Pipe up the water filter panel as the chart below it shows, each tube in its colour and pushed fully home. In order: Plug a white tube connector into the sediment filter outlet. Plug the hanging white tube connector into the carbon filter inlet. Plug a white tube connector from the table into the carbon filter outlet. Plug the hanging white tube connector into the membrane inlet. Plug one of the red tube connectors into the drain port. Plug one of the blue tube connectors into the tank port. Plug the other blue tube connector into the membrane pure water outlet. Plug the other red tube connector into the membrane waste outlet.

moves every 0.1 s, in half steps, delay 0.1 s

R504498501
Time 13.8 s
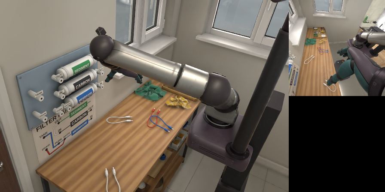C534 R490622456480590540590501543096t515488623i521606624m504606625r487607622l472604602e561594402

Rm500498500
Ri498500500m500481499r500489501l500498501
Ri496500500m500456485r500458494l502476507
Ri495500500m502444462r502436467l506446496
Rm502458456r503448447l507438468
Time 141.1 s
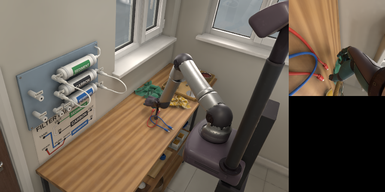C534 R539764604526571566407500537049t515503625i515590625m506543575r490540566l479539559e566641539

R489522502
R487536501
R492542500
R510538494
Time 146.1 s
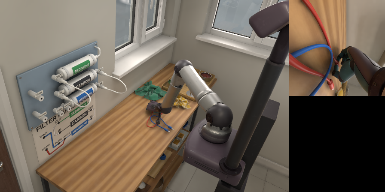C534 R543776606525571566407500537003t518533606i519558608m506544570r490540562l479539556e569652543

Rm500500497l500500498
Rm500500497r500501497l500501498
R501504494500500498500
Rt501509495m500500497l500501498
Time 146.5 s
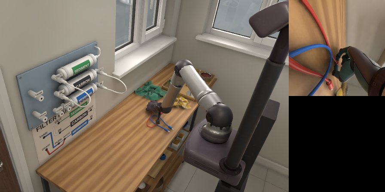C534 R543775607525571566407499537002t518533606i522557608m506544566r490540559l479540553e569652543

hold
R501500494t501513492i499484490m500501498r499501499l500501499
R502490492t502517490i500481487
R500472492502498502500t503518489r499501499
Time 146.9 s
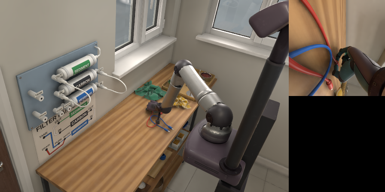C534 R543775607526571566407499537002t518533606i522558608m506544563r490541557l478541551e568652543

R498448489504496509500t502517490i502481488r500501499
R500434482504492519500t501513492i502484491m500501499l500501499
R499422475507490530500t500509495i502488494r500501499
R499416469510486537500t500511493i502486492r500501499e579456512
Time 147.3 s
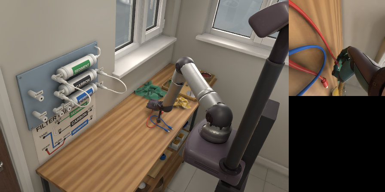C534 R543769605521571567406495535003t519533607i519558608m506545563r490542556l478542551e571646543

R500412465511484541500t501514492i502484491e584462511
R498412465511482543500t501516491i501483489m500500501
R498410463510482545500t502518489i503481487
R497410458510480545500t502520487i505480485
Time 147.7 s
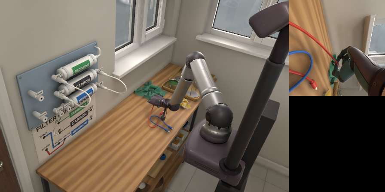C534 R542755600500569573408472526003t518533607i518557609m506545562r490543555l478542550e584639544

R495408452508478545500t502521487i505479485
R492408443507476543500
R490408434503474542500
R488408427499472539500
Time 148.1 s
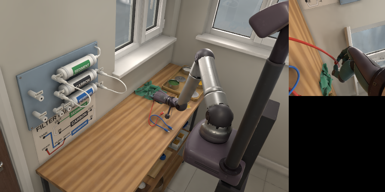C534 R540739592474562574415448513003t519533607i518557609m506545563r490543555l478542550e594634543

R486410425498470536500
R485410423496470534500
R485412423496470534500e535466483
R485412421496470534500
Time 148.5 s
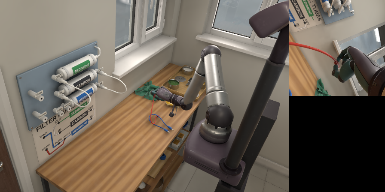C534 R536723580450554568427431501003t519533607i518557609m506545563r490543555l478542550e600627541

R485412421496470534500
R485414423497470532500
R484418427497470530500
R486428435498474528500
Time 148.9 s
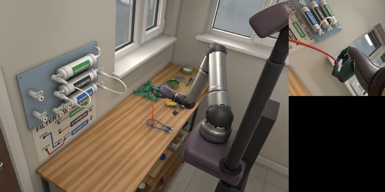C534 R533708566430543557443419491003t519533607i518557609m506545563r490543555l478542550e605622538

R491442449497480524500
R494458462498484518500
R495474476t501520487
R497486485t500516490i504483489m500500499
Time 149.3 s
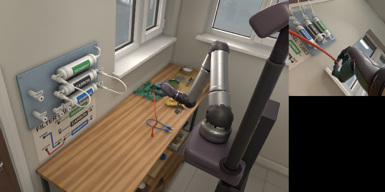C534 R530697557418533546456411486003t519533607i518557609m506545563r490543555l478542550e606619536

R498492491500498502500t499511493i503487492r500501499
R499496494500498502500t498509494i502488493
R501498496
Rr500500501
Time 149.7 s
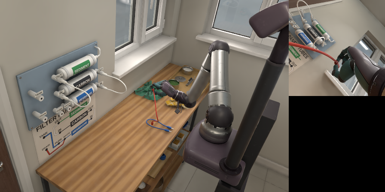C534 R529695555416531544459410485004t519533607i518557609m506545562r490544555l478542550e606618535

hold
hold
hold
hold
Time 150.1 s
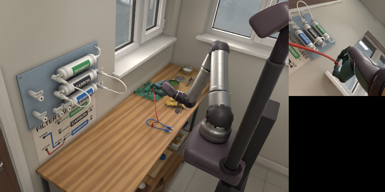C534 R530695555416531544459410485004t517533607i518558609m506545562r490544556l478542550e606619535

hold
hold
hold
hold
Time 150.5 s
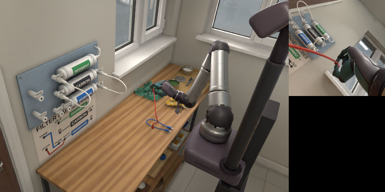C534 R530695555416531544459410485003t517533607i518557609m506545562r490544556l478542550e606619535

hold
hold
hold
hold
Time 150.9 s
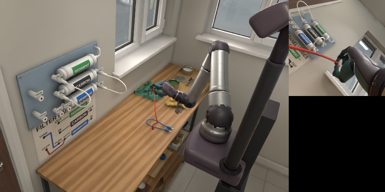C534 R530695555416531544459410485003t516533607i518557609m506545562r490544556l478542550e606619535

hold
hold
Rt502509496m500500501
hold
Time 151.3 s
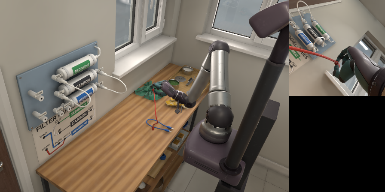C534 R530695555416531544459410485003t516533607i518557609m506545562r490544556l478542550e606619535

hold
hold
hold
hold
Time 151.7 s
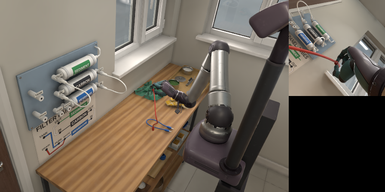C534 R530695555416531544459410485003t516533607i518557609m506545563r490544556l478542550e606619535

hold
hold
hold
hold
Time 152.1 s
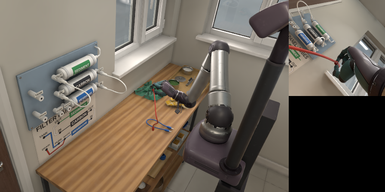C534 R530695555416531544459410485003t516533607i518557609m506545563r490544556l478542550e606619535

hold
hold
hold
hold
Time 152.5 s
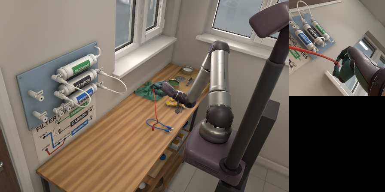C534 R530695555416531544459410485003t516533607i518557609m506545563r490544556l478542550e606619535

hold
hold
hold
R492498488500498502500
R481498477497494503500
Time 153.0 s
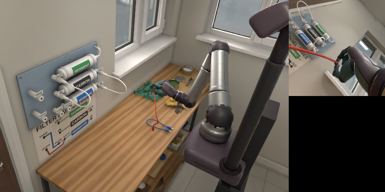C534 R530695555416531544459410485003t516533607i519557608m506545563r490544556l478542550e606619535

R464500459495490505500
R451502444492486506500
R435504426491482510500
R419504412491480512500
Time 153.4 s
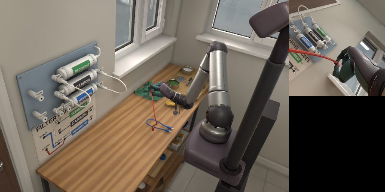C534 R524696549413530539462409485003t516533607i519557608m506545563r490544556l478542550e604620537

R411504404491478514500e447550525
R408504401490478516500
R408506399492478517500
R408506399492478517500
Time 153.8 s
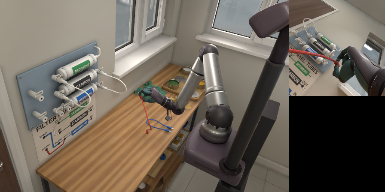C534 R509696534407524526471405486003t516533607i519557608m506545563r490544556l478542550e595628541

R408508399495478515500
R408508401496478516500
R406508401498480516500
R405508403498480516500t503509495
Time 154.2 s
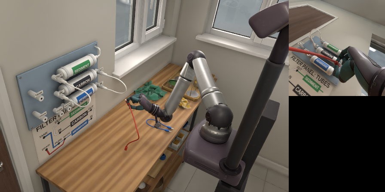C534 R493697517402516513482403486003t516533607i519557608m506545563r490544556l478542550e581639543

R405508403498480516500
R405508403498480516500t503511494i503487492l500500501
R403506404498480516500t502510494i502488492e412564470
R401504404499480514500t502513493i503486491
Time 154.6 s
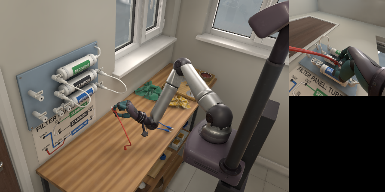C534 R476699500400506501494401486003t518533607i518557608m506545563r490544556l478542550e564650541

R400498408499480512500t502515492i503485490
R400492408498478510500t502517491i499483489
R399482413494476507500t503519489i503481487
R398474417493474505500t503521487i505480486
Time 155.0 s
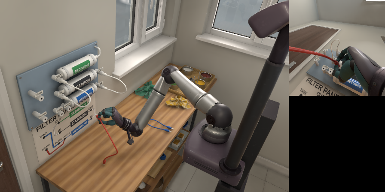C534 R458699484401498489503401486003t518533607i518557608m506545563r490544556l478542551e549659533

R396462427488474497500
R394452435487472493500
R394450451488476491500
R401456467490480491500
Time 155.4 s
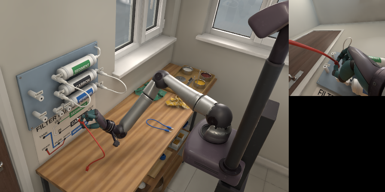C534 R439694470404497474505400493003t518533607i518556608m506545563r490544556l478542551e538660524

R417470485491486494500
R437480496
R460488503
R478492505
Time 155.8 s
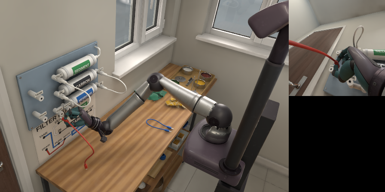C534 R424688465407498464502400498003t519533607i518557608m506545563r490544556l478542551e531661516

Rt501517490i504483489m500500499
Rt501512493i503487492r499500499l500500499
Rt500509495i502489494
R502498500r500500499
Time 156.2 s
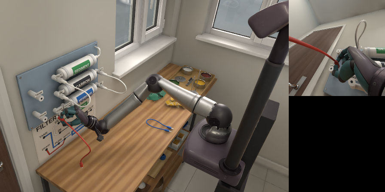C534 R421688466407498464502400499003t519533607i518557608m506545562r490544556l478542551e530661515

Rl501500500
hold
hold
hold
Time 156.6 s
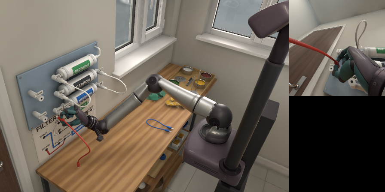C534 R420688466407499464502400499003t518533607i518557608m506545562r490543555l478542550e530661515

hold
R503496503
R505496505
hold
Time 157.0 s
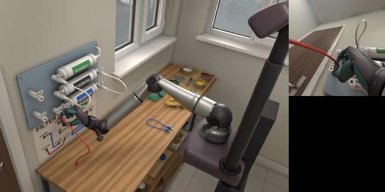C534 R420688466407499464502400499003t518533607i518557608m506545562r490543555l478542550e530661515

hold
hold
hold
hold
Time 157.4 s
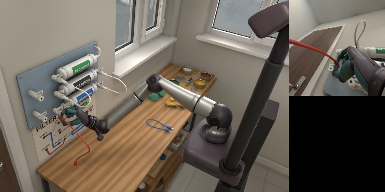C534 R421687466407499464502400499003t518533607i518557609m506545562r490543555l478542550e530661515

hold
hold
hold
hold
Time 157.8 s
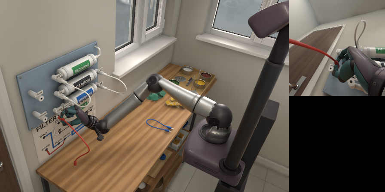C534 R421687466407499464502400499003t518533607i518557609m506545562r490543555l478542550e530661515

hold
hold
hold
hold
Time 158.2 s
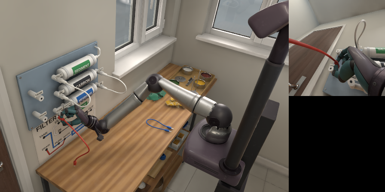C534 R421687466407499464502400499003t518533607i518557609m506545562r490543555l478542550e530661515

hold
hold
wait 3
Rt499509495i502488492m500500501r500500501
hold
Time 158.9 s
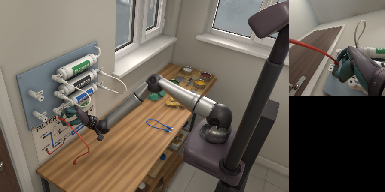C534 R421687466407499464502400499003t518533607i519557609m506545562r490543555l478542550e530661515

hold
hold
Rt504508496i494491494
hold
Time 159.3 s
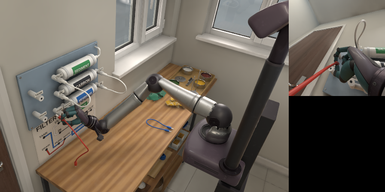C534 R421687466407499464502400499001t514534606i527555608m506545563r490543556l478542550e530661515

hold
Rt505507497i501487492
hold
hold
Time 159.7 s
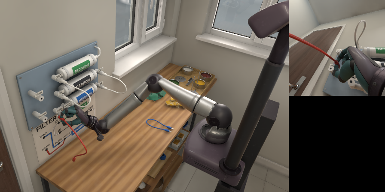C534 R421687466407499464502400499003t518533607i518557609m506545563r490543556l478542550e530661515

Rt500509495i502488493
hold
hold
hold
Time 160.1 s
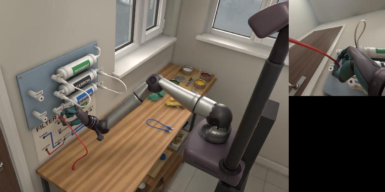C534 R421687466407499464502400499003t519533607i518557609m506545563r490543556l478542550e530661515

R496498489
R487498477502500502500e489516485
R477498464501500504500
R472498459503500505500
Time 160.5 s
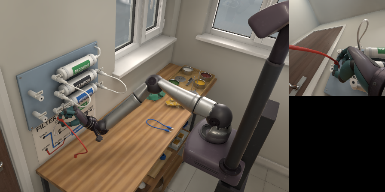C534 R419687464407498464503400498003t519533607i518557609m506545563r490543556l478542550e529662514

R472498463503500505500
R474496471
R478496487
R484498496
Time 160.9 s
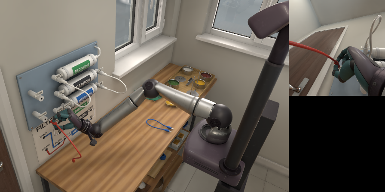C534 R414687458407496464505400497003t519533607i518557609m506545563r490543556l478542550e526665508

R491498504
hold
hold
hold
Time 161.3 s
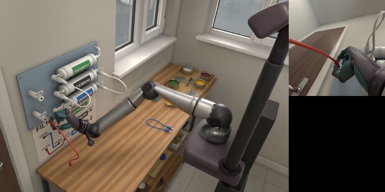C534 R412687458407496464505400497003t519533607i518557609m506545563r490543556l478542550e524666506

hold
hold
hold
hold
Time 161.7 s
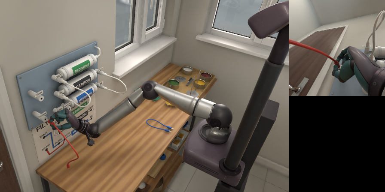C534 R412687458407496464505400497003t519533607i518557609m506545563r490543556l478542550e524666506

hold
hold
hold
hold
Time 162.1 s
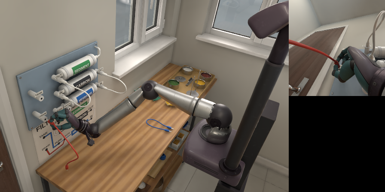C534 R412687458407496464505400497003t519533607i518557609m506545563r490543556l478542550e524666506

hold
hold
Rt499509495i503488492
hold
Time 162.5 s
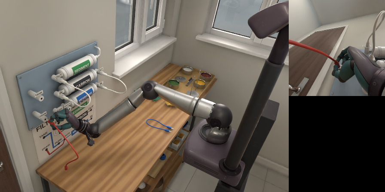C534 R412687458407496464505400497003t519533607i518557609m506545563r490543556l478542550e524666506

hold
hold
hold
hold
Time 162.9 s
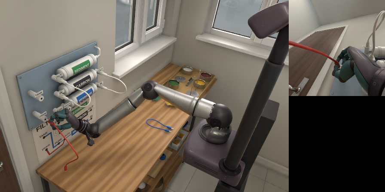C534 R412687458407496464505400497003t518533607i518557609m506545563r490543556l478542550e524666506

hold
hold
R502498500500500502500
R500498500
R498498502502500502500
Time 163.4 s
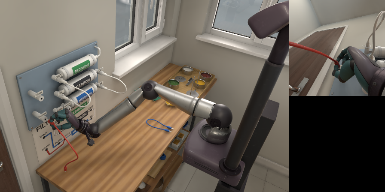C534 R412687458407496464505400497003t518533607i518557609m506545563r490543556l478542550e524666506

R498496502
R499496504
R499496504
R499498504
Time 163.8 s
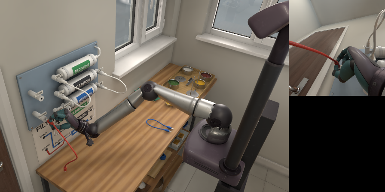C534 R411687458407495464506400496003t518533607i518557609m506545563r490543556l478542550e524667505

R497498503
hold
R499498504
R499498504
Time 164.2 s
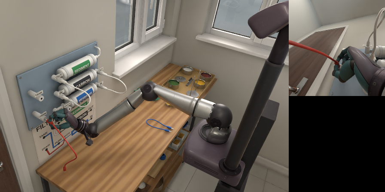C534 R410687459407495464506400496003t518533607i518557609m506545563r490543556l478542550e524667505

hold
Rt500511494i503486490
R502496502t499510495i503487491r500500499
Rt499509496i502488492
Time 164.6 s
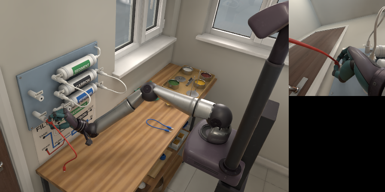C534 R409687459407496464506400496003t518533607i519557609m506545563r490543556l478542550e524668505

hold
Rt499510495i501487492
Rt500513493i496488492
Rt500517491i496487491r499500500
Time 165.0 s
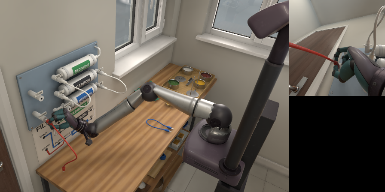C534 R409688459407496464506400496003t518532608i525554607m506545563r490543555l478542550e524668505

R499494504500496500500t502518490i501483488
R496498507t502520487i503481485
R496498509500496500500t502521486i503480484
R496500509
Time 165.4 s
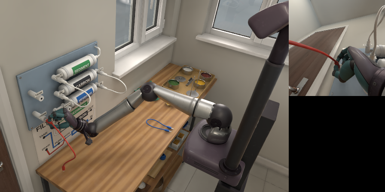C534 R409687459407495463506400496003t518532608i519556608m506545563r489543555l478542550e523668504

R491500510t502521487
R489500514i504480484
R489500512
R491500514
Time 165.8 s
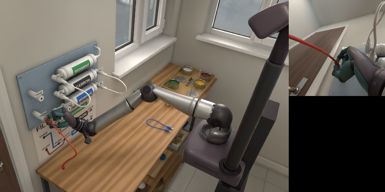C534 R408687460408495461507400496003t519533607i519556608m506545563r489543555l478542550e523668503

R490500516
R490500518
R488498518
R486498515
